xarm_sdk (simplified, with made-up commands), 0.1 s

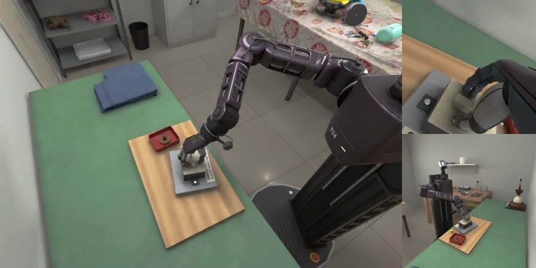R 562 -33 93, 3 16 -99, 100 7 4, 32, tips 12 17 104, 20 62 105, 5 62 105, -8 35 54, -18 33 48. Camera 588 368 738, -8 -63 -77, -100 9 3
arm.set_servo_cartesian([561.9, -32.9, 93.5, 177.6, -9.1, 94.5])
arm.set_gripper_position(340)
arm.move_thumb(12.3, 17.0, 104.3)
arm.move_index(20.1, 61.9, 105.1)
arm.move_middle(5.4, 61.7, 104.9)
arm.move_ring(-8.0, 34.6, 53.5)
arm.move_little(-17.8, 32.6, 48.4)

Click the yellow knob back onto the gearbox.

arm.set_servo_cartesian([562.1, -33.4, 105.8, 177.6, -9.1, 94.5])
arm.set_gripper_position(343)
arm.move_thumb(12.5, 17.0, 104.3)
arm.move_index(20.0, 62.4, 104.8)
arm.move_middle(5.3, 62.1, 105.1)
arm.move_ring(-8.1, 34.7, 53.7)
arm.move_little(-17.4, 32.4, 49.0)
